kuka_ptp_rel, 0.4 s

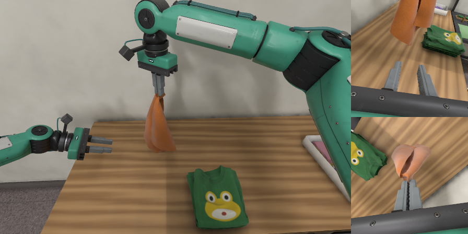R joints 106 11 -87 79 104 -99 -73, 604 26 1157, -1 -1 -100, 61 79 -1, 2. L joints 74 68 -94 104 152 -40 -88, 558 226 953, 16 -90 -41, -98 -18 0, 30. Torso joints 641. Base. Head -3 40. Camera 140 -2 1441, 76 -4 -65, -5 -100 0

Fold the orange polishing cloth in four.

R: PTP_REL {A1 -0.79, A2 -0.48, A3 1.30, A4 0.13, A5 -0.76, A6 -0.54, A7 -9.99}
R: GRIP(0.0)
